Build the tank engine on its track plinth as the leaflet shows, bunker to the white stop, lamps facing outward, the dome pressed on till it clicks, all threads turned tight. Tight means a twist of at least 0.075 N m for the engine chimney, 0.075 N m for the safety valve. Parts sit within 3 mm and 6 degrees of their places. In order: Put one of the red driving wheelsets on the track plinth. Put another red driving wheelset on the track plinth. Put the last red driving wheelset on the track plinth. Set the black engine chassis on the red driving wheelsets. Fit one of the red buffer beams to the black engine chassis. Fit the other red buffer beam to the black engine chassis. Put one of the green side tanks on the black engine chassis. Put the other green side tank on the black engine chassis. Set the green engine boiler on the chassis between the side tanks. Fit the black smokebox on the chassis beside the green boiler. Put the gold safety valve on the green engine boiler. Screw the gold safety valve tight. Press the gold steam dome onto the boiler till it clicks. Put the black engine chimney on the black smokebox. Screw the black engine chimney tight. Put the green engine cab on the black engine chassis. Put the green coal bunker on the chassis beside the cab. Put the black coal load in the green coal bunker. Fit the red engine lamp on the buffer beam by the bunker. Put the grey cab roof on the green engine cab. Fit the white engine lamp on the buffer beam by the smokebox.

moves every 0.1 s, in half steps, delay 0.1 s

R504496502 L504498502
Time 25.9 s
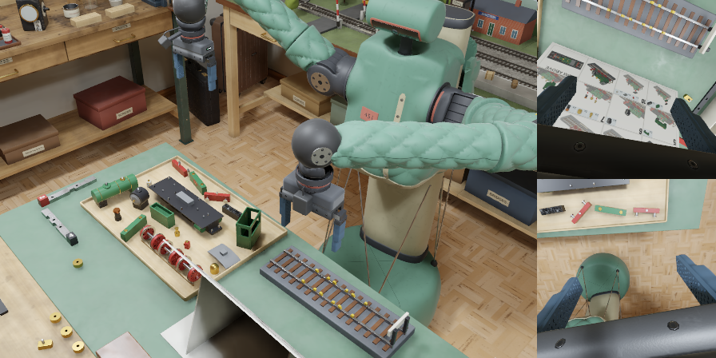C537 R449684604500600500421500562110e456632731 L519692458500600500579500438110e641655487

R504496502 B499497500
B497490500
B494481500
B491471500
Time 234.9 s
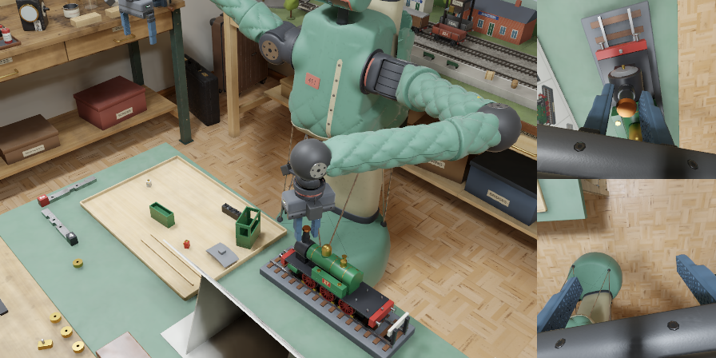C537 R398683681500600500421500562110e413646806 L520725493500600500591500542030e637679542

L502498501500392500500e487488500
L502496501500392500500
L504496502498390499500
L504498502500392500500e487486500
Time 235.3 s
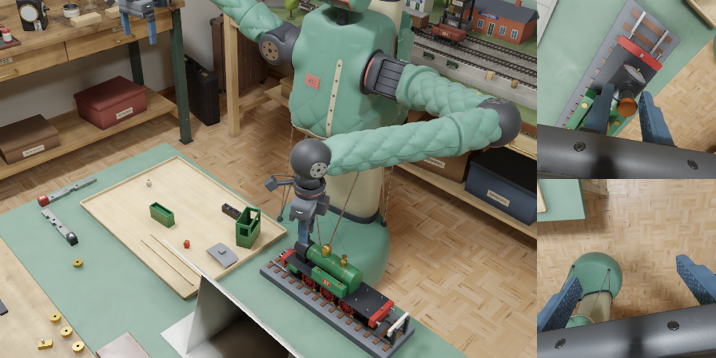C537 R398683681500600500421500562110e413646806 L520725493500600500532500595030e637676543

L502498501500390500500
L502496501500390500500
L502498501500390500500e487490500
L502496501500392500500
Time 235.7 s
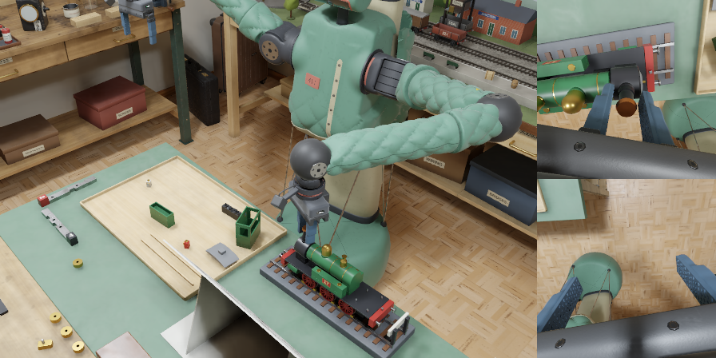C537 R398683681500600500421500562110e413646806 L520725493500600501452500588030e637673543

L502496501500390500500e486484502
L504498502500390500500
L502496501500392500500
L502498501500390500500e484484501
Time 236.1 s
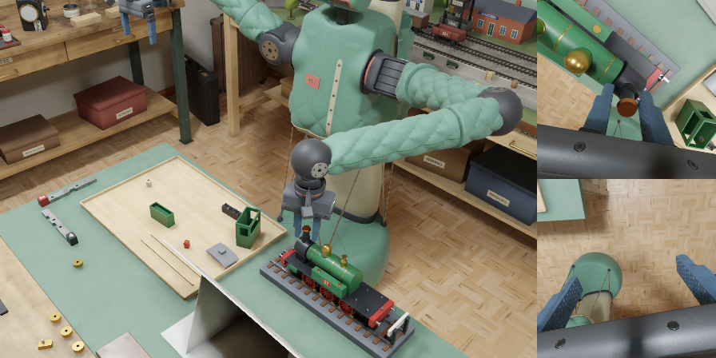C537 R398683681500600500421500562110e413646806 L521725493500600500403500524030e637670544

L502498501500394500500
L501496503500392500500
L502498501500388500500e481482502
L502496501501390498500
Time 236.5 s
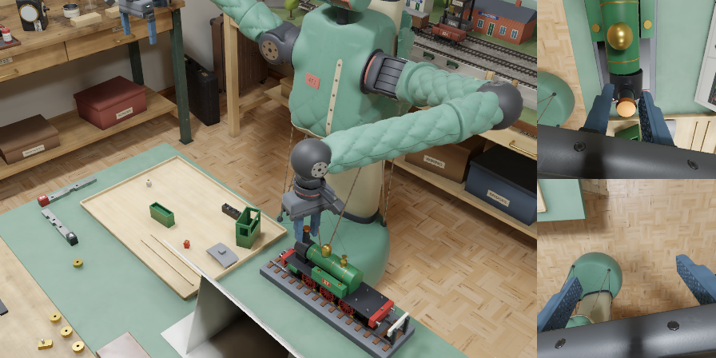C537 R398683681500600500421500562110e413646806 L520725493499600500416500445030e636666546

L504496502501396498500
L504498502500406500500e483484503
L502498501500432500470
L502496501500468500500
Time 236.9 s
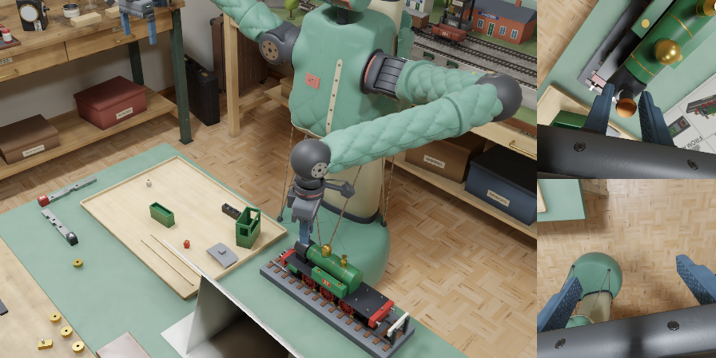C537 R398683681500600500421500562110e413646806 L521725493500600500474500403030e635661547

L502498501500492500500
hold
L504498502500520500500
L504498502500554500500
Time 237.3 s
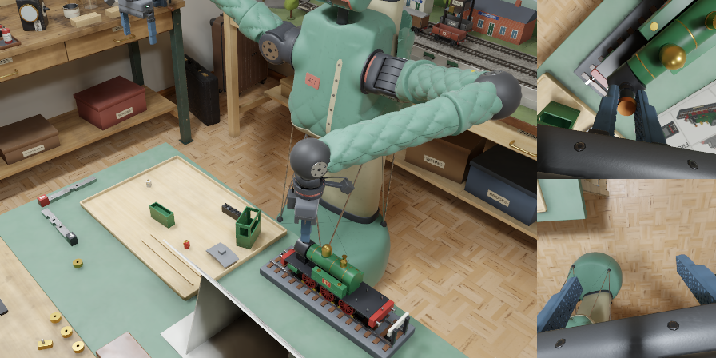C537 R398683681500600500421500562110e413646806 L520725493500600500480500402019e635660548

L502498501500582500500
L502498501500598500500e489520491
L502498501500606500500
L502498501500610500500
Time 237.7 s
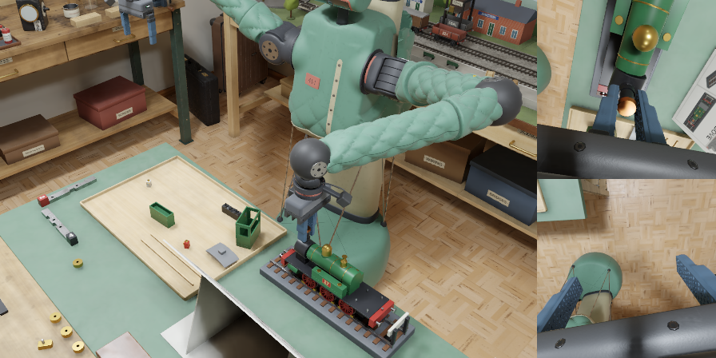C537 R398683681500600500421500562110e413646806 L520725493500600500426500433019e635664546

L502498501499610502500e492522490
L504498502501608503500
L504498502499608502500
L502498501500608500500e489518491
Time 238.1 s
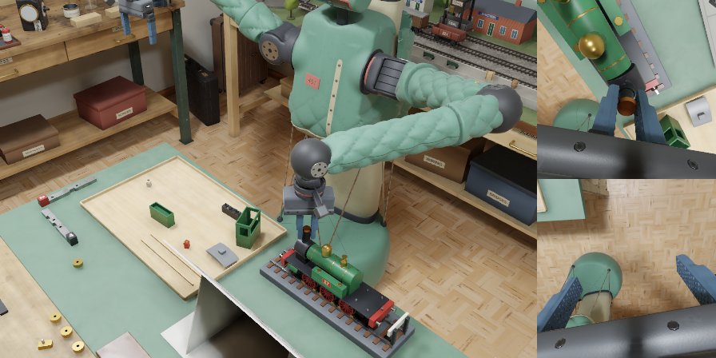C537 R398683681500600500421500562110e413646806 L521725493500600500400500509019e636668545

L502498501500608500500
L502498501500610500500
L502498501500612500500e488518492
L502498501500612500500
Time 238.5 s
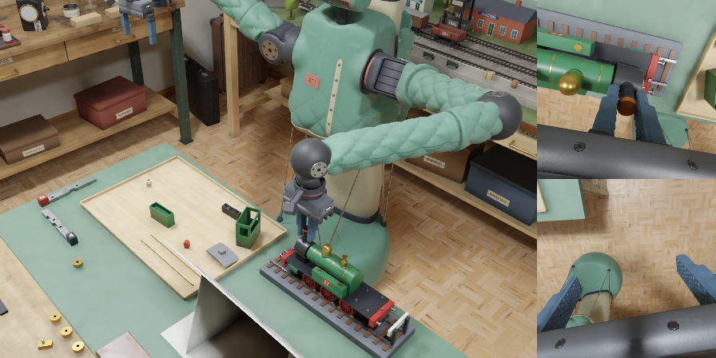C537 R398683681500600500421500562110e413646806 L521725493500600500438500579019e637672544

L502498501499610502500
L502498501501610503500e490514493
L502498501500608500500
L502498501500610500500
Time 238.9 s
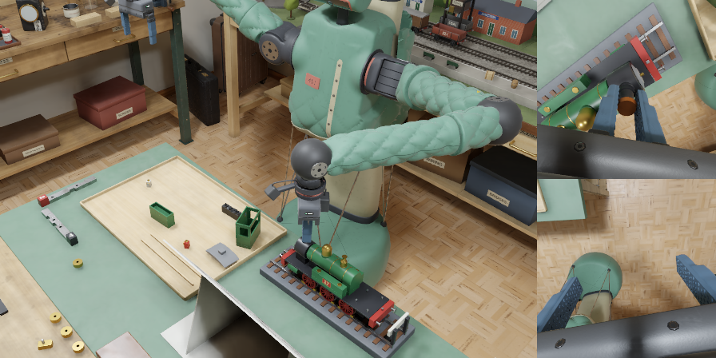C537 R398683681500600500421500562110e413646806 L521725493500600500516500599019e637675543

L502498501500610500500e488516492
L502498501500610500500
L501498503500610500500
L501498503500608500500e487514494
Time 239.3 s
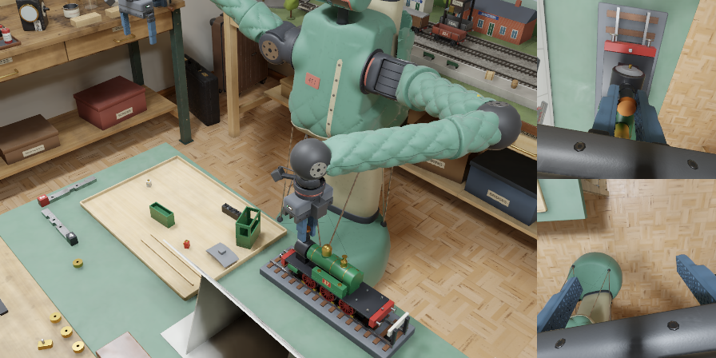C537 R398683681500600500421500562110e413646806 L521725493500600500577500563019e637678542

L502498501500610500500
L502498501500612500500e487512494
L502498501500604500500
L502498501500594500500
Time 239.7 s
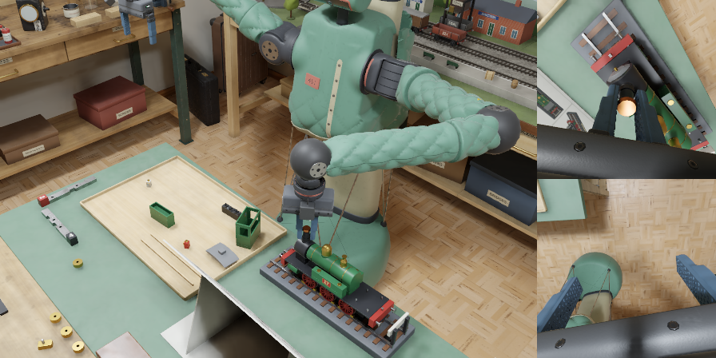C537 R398683681500600500421500562110e413646806 L520725493500600500599500487019e637680541

L502498501500566500500
L502498501500532500500
hold
hold
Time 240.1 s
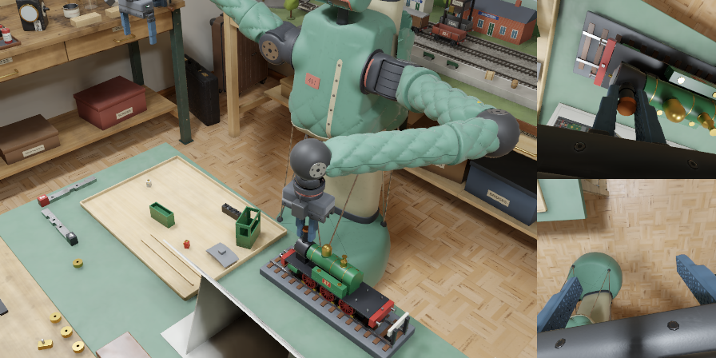C537 R398683681500600500421500562110e413646806 L520725493500600500581500441019e637682541

L504498502500500500511
hold
hold
hold
L502498501500494500500e487496499
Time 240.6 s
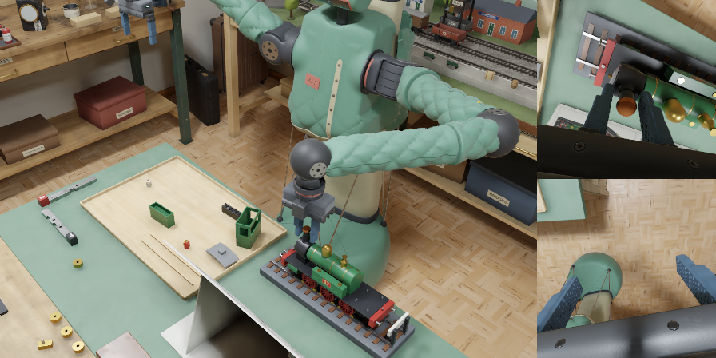C537 R398683681500600500421500562110e413646806 L521725493500600500580500440030e637682541

L501498503500464500500e487492499
L501496503500432500500
L502496501499408502500
L502498501499394502500e489492499
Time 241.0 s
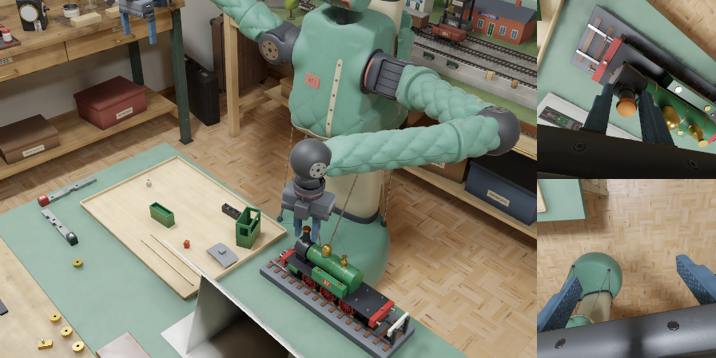C537 R398683681500600500421500562110e413646806 L521725493500600500593500463030e637681541

L502498501500394500500
L502496501500392500500
L502498501500392500500e487490500
L502498501500392500500
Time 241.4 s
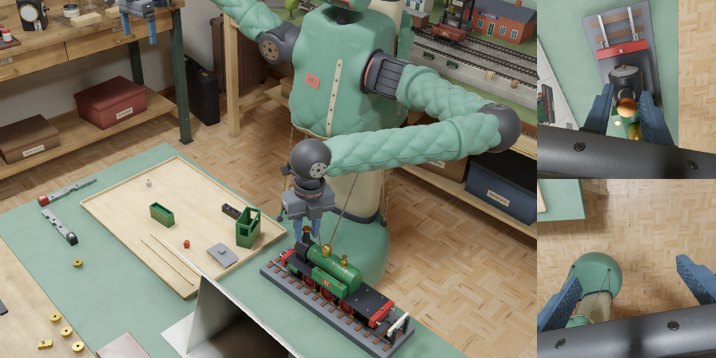C537 R398683681500600500421500562110e413646806 L521725493500600500591500542030e637679542

L502496501500390500500e487488500
L502496501500390500500
L504498502500390500500e488488501
L504498502500388500500
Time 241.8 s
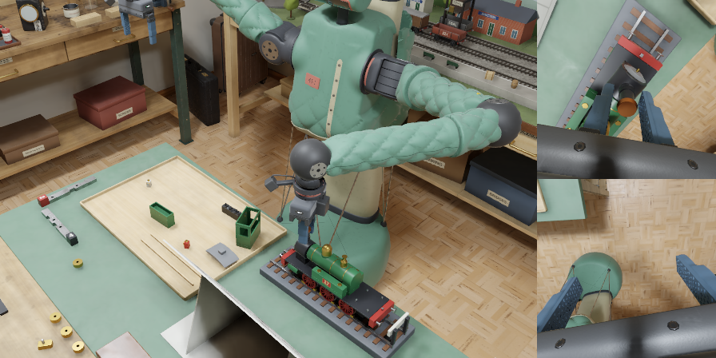C537 R398683681500600500421500562110e413646806 L520725493500600500532500595030e637676542

L502496501500390500500
L501496503500390500500e487486500
L502498501500392500500
L502496501498390499500
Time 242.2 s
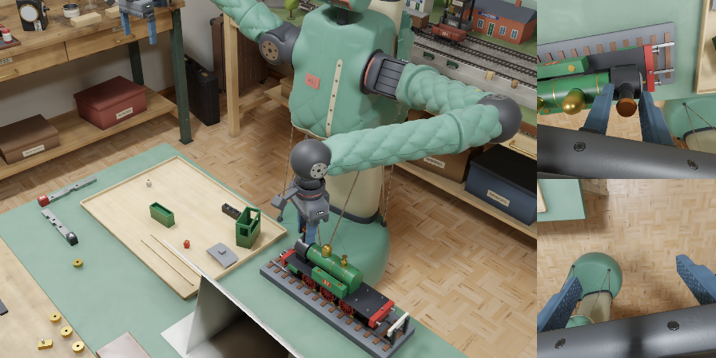C537 R398683681500600500421500562110e413646806 L521725493500600501453499588030e637673543

L504498502498392499500e486486502
L502498501500388500500
L502496501500392500500e484486501
L502496501500392500500
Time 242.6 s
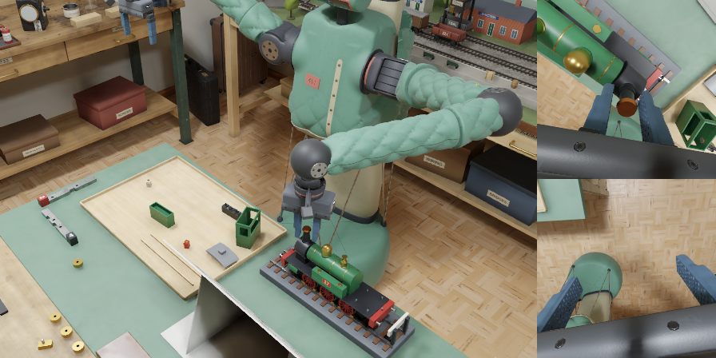C537 R398683681500600500421500562110e413646806 L521725493500600500403500524030e637670544

L501498503500392500500e483482503
L501498503500392500500
L502496501500388500500
L504496500500392500500e483482503
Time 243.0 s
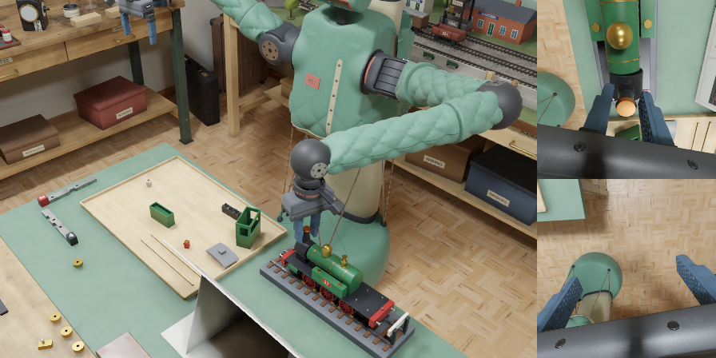C537 R398683681500600500421500562110e413646806 L520725493500600500416500446030e636665546

L504496502500400500500
L503496503500414500470
L502498501500450500500
hold
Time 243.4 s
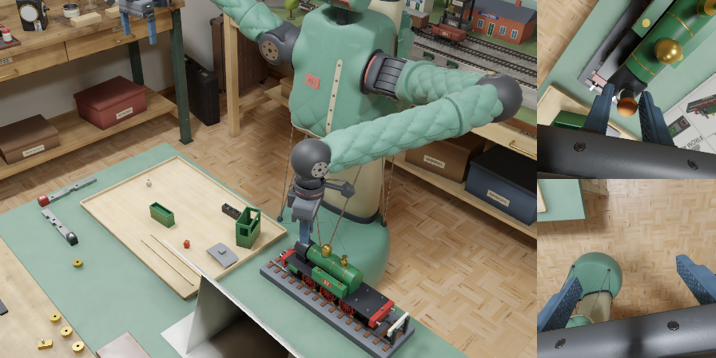C537 R398683681500600500421500562110e413646806 L521725493500600500474500403030e635662547

L502498501500498500500
hold
hold
L504496502500506500500
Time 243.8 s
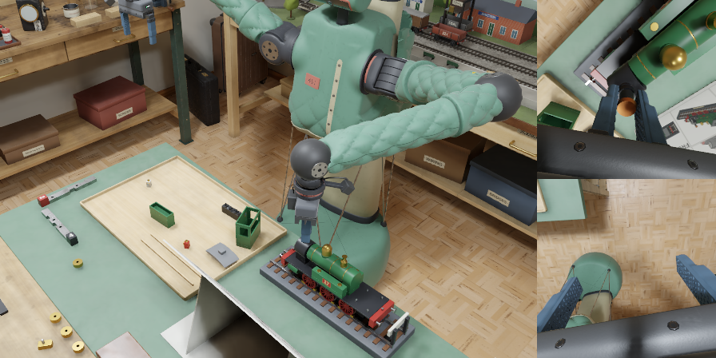C537 R398683681500600500421500562110e413646806 L521725493500600500482500402020e635661547

L502496501500536500500
L502496501500572500500e488512492
L502498501500594500500
L502496501499606502500
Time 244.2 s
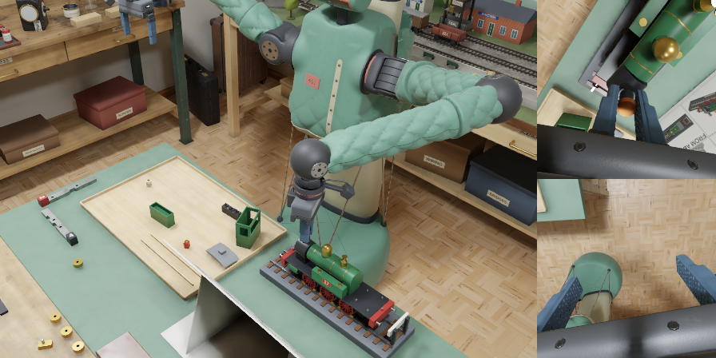C537 R398683681500600500421500562110e413646806 L521725493500600500456500410019e635663547

L502498501499610502500e492522490
L504498502500610500500
L502498501500614500500
L502498501500612500500e492524490
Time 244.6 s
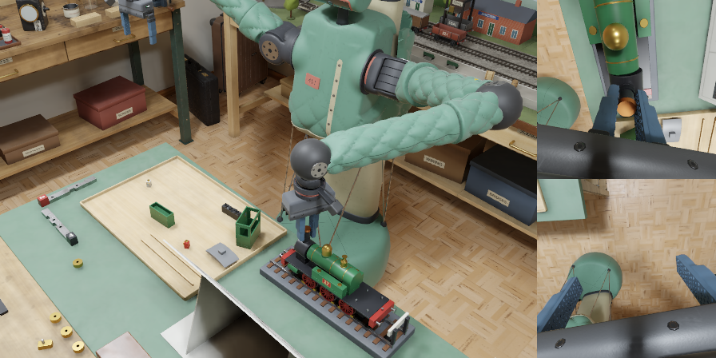C537 R398683681500600500421500562110e413646806 L521725493500600500408500461019e636667545

L502496501499610502500
L502496501499614502500e491518491
L502496501500614500500
L501498503500612500500
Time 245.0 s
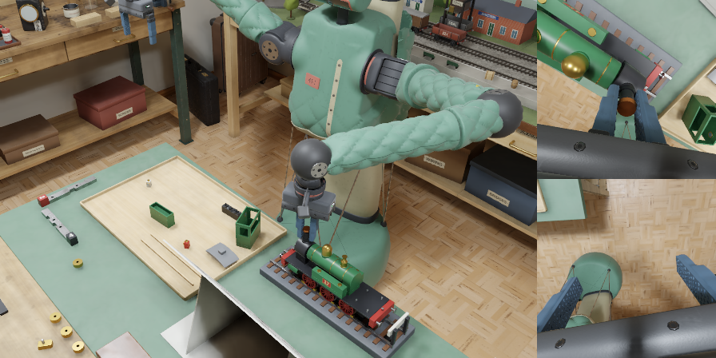C537 R398683681500600500421500562110e413646806 L521725493500600500415500552019e637671544

L501498503500610500500e490516493
L502496501502610501500
L502498501502610501500
L504498502500614500500e490516493
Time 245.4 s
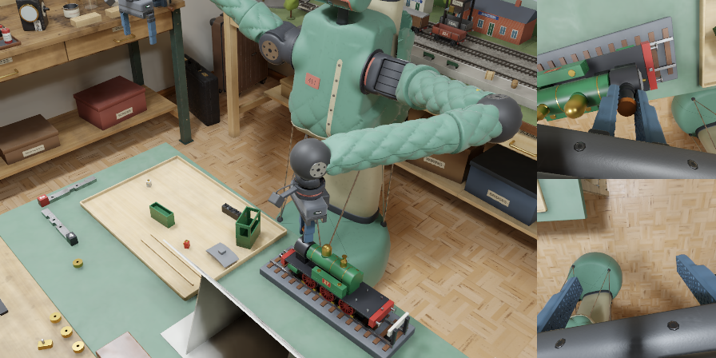C537 R398683681500600500421500562110e413646806 L521725493500600500482500598019e637674543

L504498502499612502500
L502498501500610500500
L502498501500604500500e485512493
L501498503500590500500
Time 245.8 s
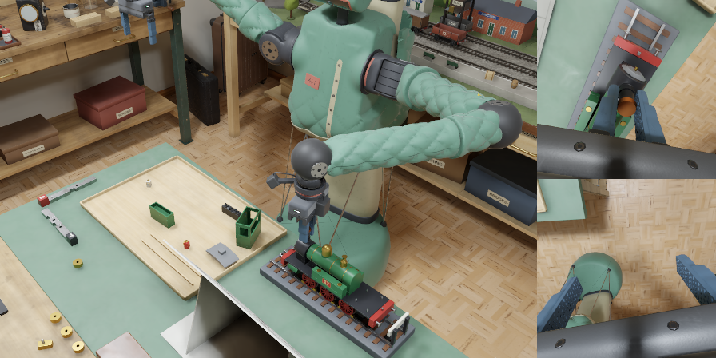C537 R398683681500600500421500562110e413646806 L521725493500600500561500580019e637678542

L502498501500566500500
L502496501500544500500
L502498501500534500500
L502498501500532500500
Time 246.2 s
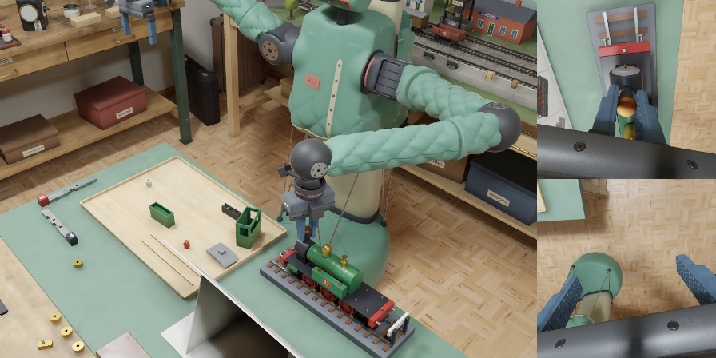C537 R398683681500600500421500562110e413646806 L521725493500600500591500542019e637679542

L502496501500532500500
L502496501500532500500e488500497
L502498501500532500500
L501498503500530500500
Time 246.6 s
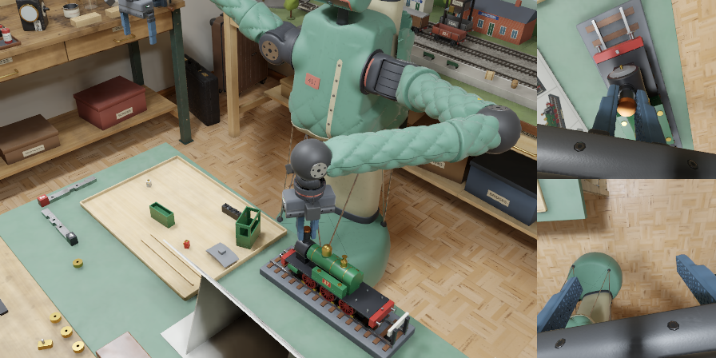C537 R398683681500600500421500562110e413646806 L521725492500600500599500515019e637680542

L501496503500518500500
hold
hold
hold
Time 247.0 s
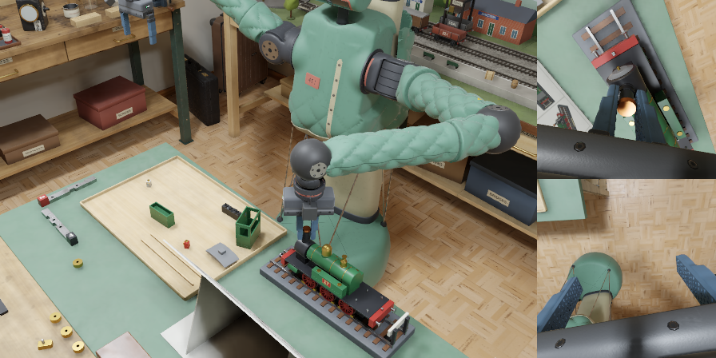C537 R398683681500600500421500562110e413646806 L521725493500600500600500502019e637680541

hold
hold
L504496502
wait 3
L501496503500510500500
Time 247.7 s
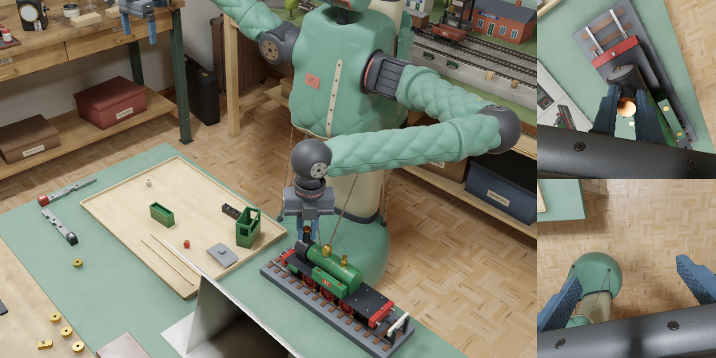C537 R398683681500600500421500562110e413646806 L521725493500600500600500501019e637680541

L501496503500516500500
L502496501500518500500
L502496501500518500500
L502496501500512500500
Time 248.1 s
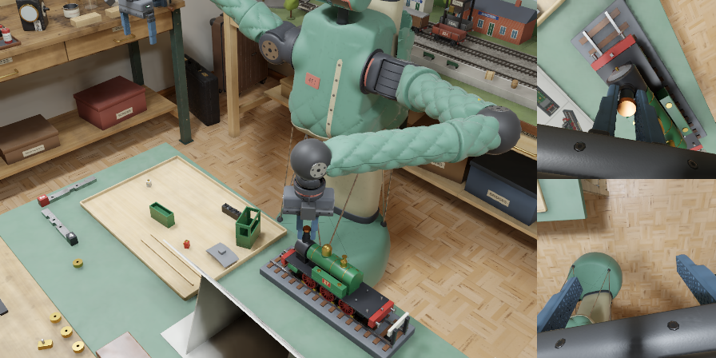C537 R398683681500600500421500562110e413646806 L521725493500600500600500491019e637680541

hold
hold
L501496503500492500500
L501496503500486500500
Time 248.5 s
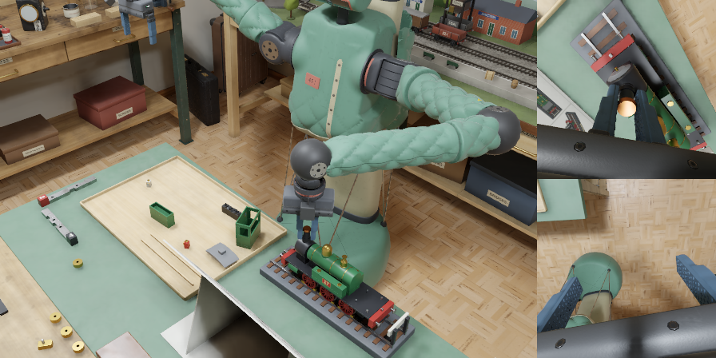C537 R398683681500600500421500562110e413646806 L521725493500600500599500488019e637681541

L502496501499488502500
L502496501499496502514
hold
L502496501500500500500
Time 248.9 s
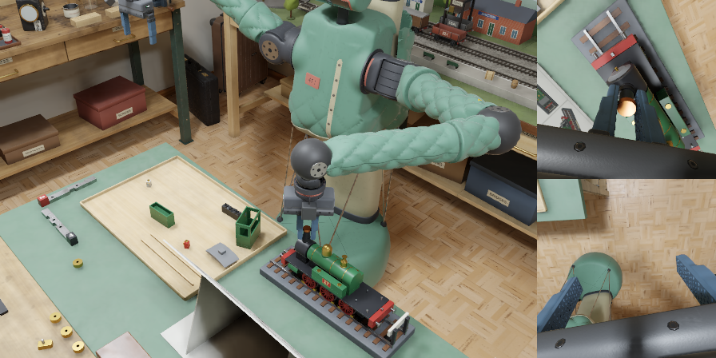C537 R398683681500600500421500562110e413646806 L521725493500600500600500495019e638681541

hold
hold
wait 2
L501480503
L499460506500496500500e482482501
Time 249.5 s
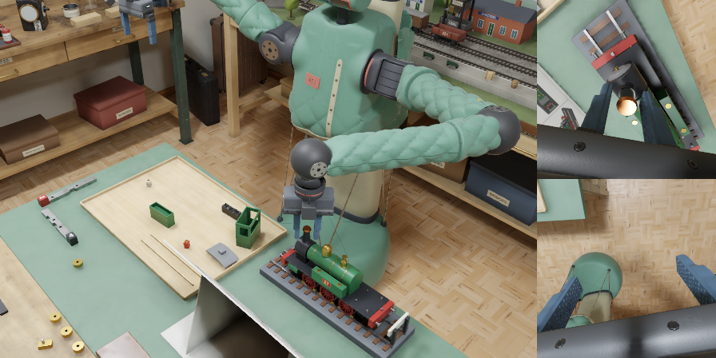C537 R398683681500600500421500562110e413646806 L521725493500600500600500495033e637681541

L488446517500484500500e475474502
L474446532500472500540e467474500
L457462546500456500540e459476499
L446482557500444500540e452480498
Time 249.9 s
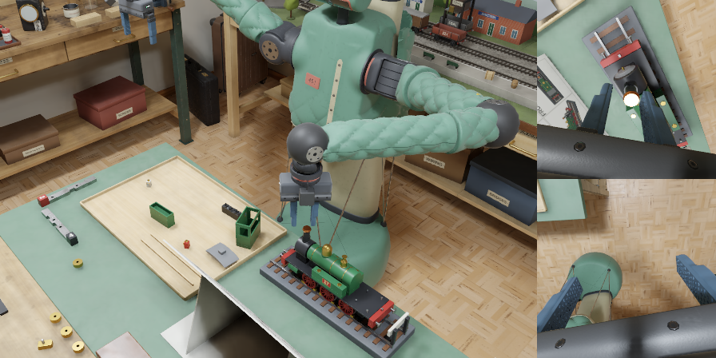C537 R398683681500600500421500562110e413646806 L518716496500600500600500506033e635676542

L443504562500440500540e453488496
L441516566502436501530e452490495
L442524564502438501500e452492495
L445530563500440500500e449494496
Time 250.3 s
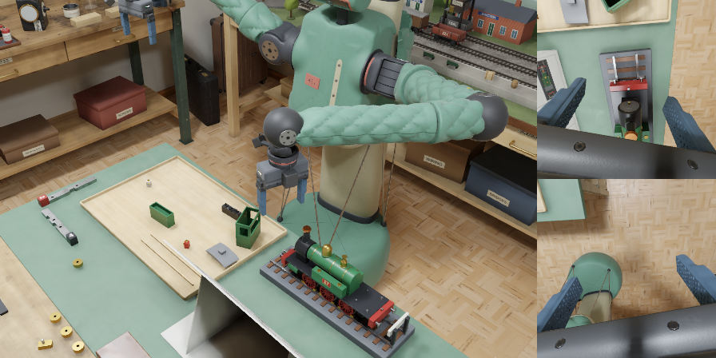C537 R397683681500600500421500562110e413646806 L505715509500600500587500549092e627671542

L445538563500440500500e447496496
L447544559499440502500e447500496
L452548553499448502500e450504495
L459550547502454501500e450508495
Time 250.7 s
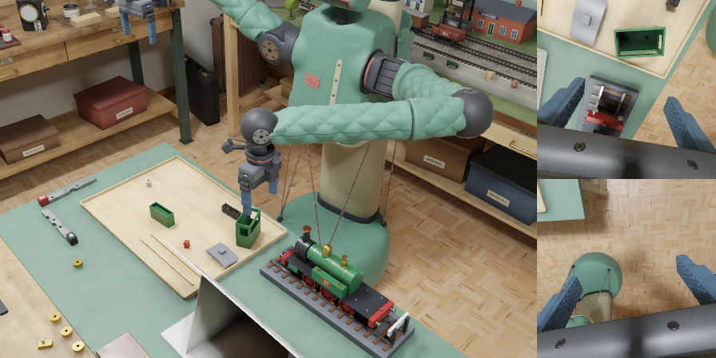C537 R397683681500600500421500562110e413646806 L492724522500600500557500582092e618669542

L474542532502468501500
L487534518500484500500
L497516507499494502500
hold
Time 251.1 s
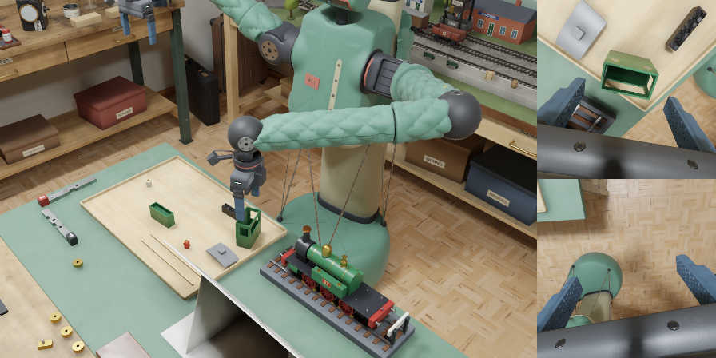C537 R397683681500600500421500562110e413646806 L486734530501600500535500594092e612670541

hold
hold
L503498499
hold
L503500499
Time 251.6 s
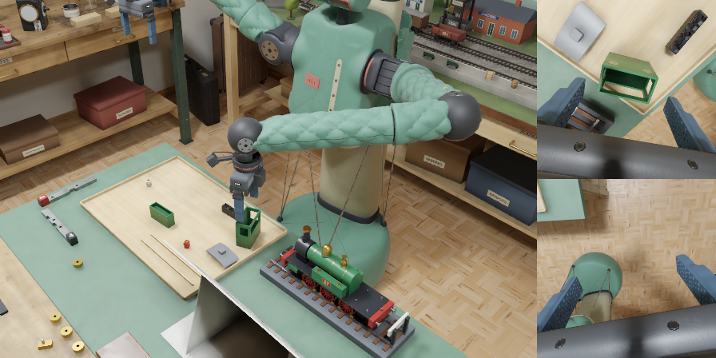C537 R398683681500600500421500562110e413646806 L485734530500600500535500594092e612671541

hold
L504498500
hold
hold
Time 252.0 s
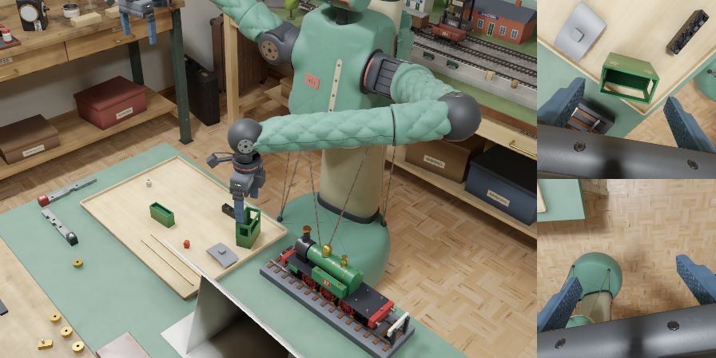C537 R398683681500600500421500562110e413646806 L485735530500600500535500594092e612671541

L503498499
L502506501
L503520503500504500500
L505536502
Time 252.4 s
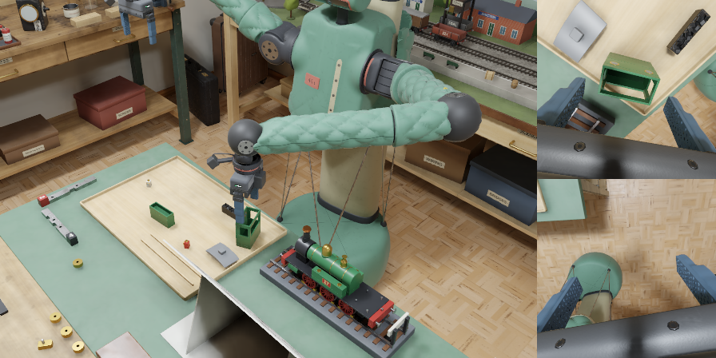C537 R398683681500600500421500562110e413646806 L485736530500600500535500594092e612671541

L506550501500502500500
L504554502
L502554501e485522493
L502546501
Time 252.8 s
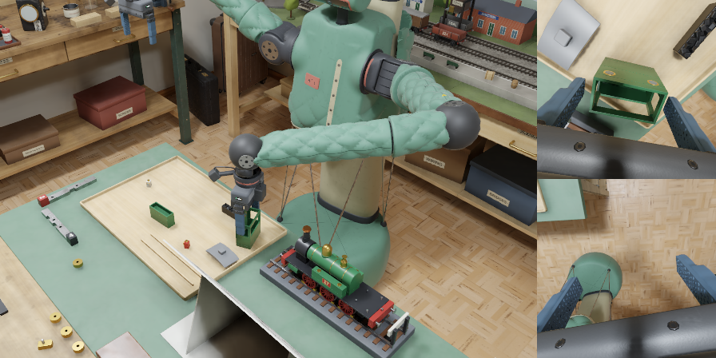C537 R398683681500600500421500562110e413646806 L486747530500600500536500593092e612676539

L501532503
L504516502500500500460
L504506500500500500460
L503500499500500500460
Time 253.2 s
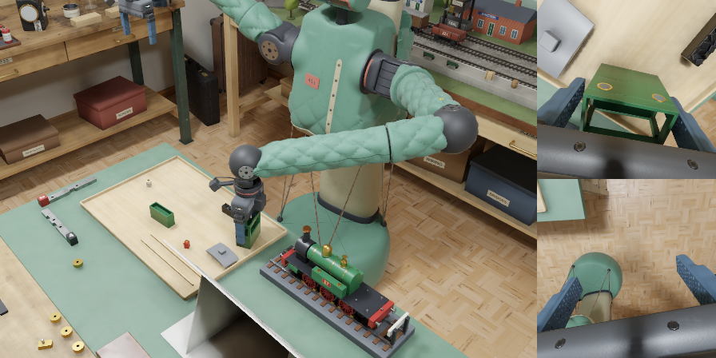C537 R397683681500600500421500562110e413646806 L486754530500600500536500593092e611678539

L502498501500500500460
L502498501500500500490
L502498501500500500490
L502498501500500500490
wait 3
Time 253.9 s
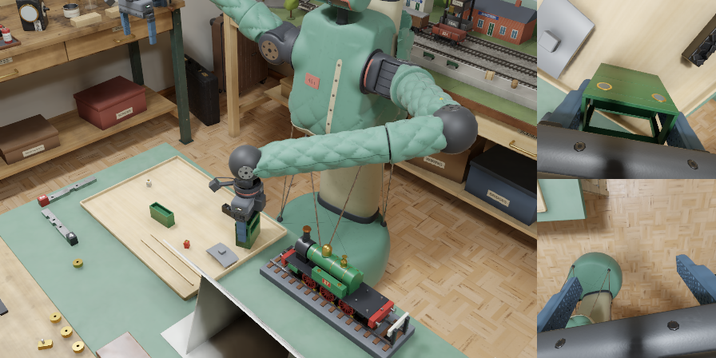C537 R398683681500600500421500562110e413646806 L486754530500600500536500593074e611679539

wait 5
L503478503
L504454502
L505422498
L510402493500502500500e498466510
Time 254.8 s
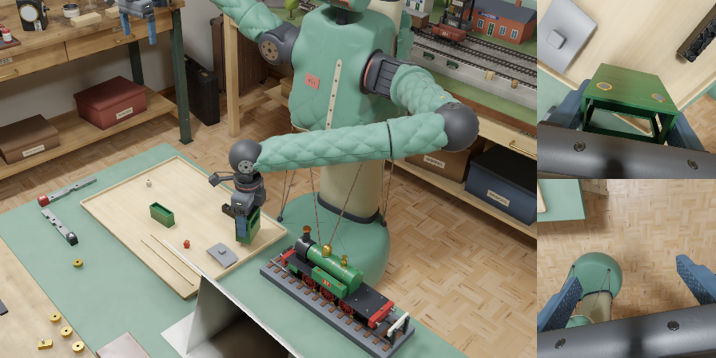C537 R397683681500600500421500562110e413646806 L486748530500600500536500593074e611677539

L523390480500504500500e510464511
L536388464500506500500e521468512
L553398447500510500500e531478510
L564414437500512500500e536488508
